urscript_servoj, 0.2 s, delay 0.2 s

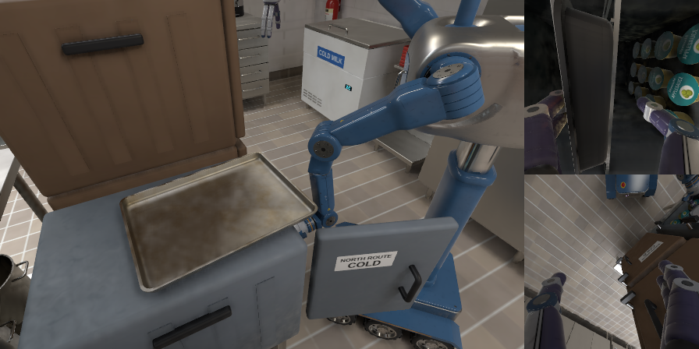R joints 134 0 39 0 -93 -90, 667 -226 1212, 2 0 -100, 0 100 0, 126, tips 0 -75 146, 12 74 147, -12 74 147. L joints 61 -3 70 47 89 7, 495 361 655, 70 69 -16, -11 -12 -99, 80, tips 0 45 146, 12 -52 146, -12 -52 146. Torso joints 737. Camera 273 940 1466, 29 -72 -63, -94 -34 -4
servoj([2.3388, -0.0002, 0.6842, -0.0015, -1.6177, -1.5702]) # right
rq_move(0) # right
set_thumb([0.000, -0.075, 0.146]) # right
set_index([0.012, 0.074, 0.147]) # right
set_middle([-0.012, 0.074, 0.147]) # right
servoj([1.0653, -0.0557, 1.2206, 0.8161, 1.5471, 0.1135]) # left
rq_move(93) # left
set_thumb([0.000, 0.045, 0.146]) # left
set_index([0.012, -0.052, 0.146]) # left
set_middle([-0.012, -0.052, 0.146]) # left
set_torso([0.737])

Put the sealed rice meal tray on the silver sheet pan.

servoj([2.3217, -0.0030, 0.6546, -0.0006, -1.6341, -1.5681]) # right
servoj([1.0523, -0.0607, 1.2113, 0.8195, 1.5386, 0.1100]) # left
rq_move(127) # left
set_index([0.012, -0.023, 0.143]) # left
set_middle([-0.012, -0.023, 0.143]) # left
set_torso([0.736])
